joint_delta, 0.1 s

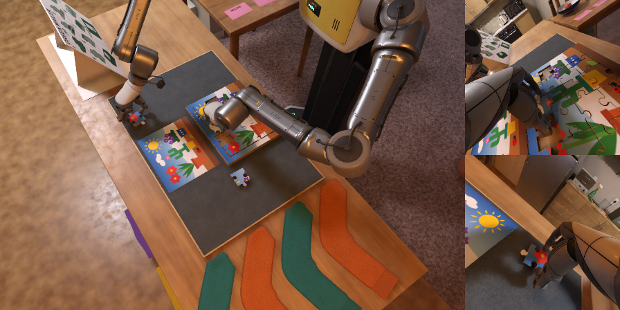R joints 83 43 -112 64 -104 24 -128, 767 -214 862, 1 0 -100, 99 12 1, 25, tips 15 21 122, 17 78 124, 7 47 74, -11 44 65. L joints 59 42 -75 110 78 -47 -12, 530 3 883, -7 0 -100, -3 100 0, 30, tips 14 -19 122, 16 -82 124, 7 -47 79, -11 -44 70. Torso joints 787. Base. Camera 883 606 1896, -27 -41 -87, -83 56 0

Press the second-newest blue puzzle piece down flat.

R511508501513503508500485t501510498i502490497m500501497r500501498 L488524501521458514505501t499500500i500500500m500500500r500501501 B500500500
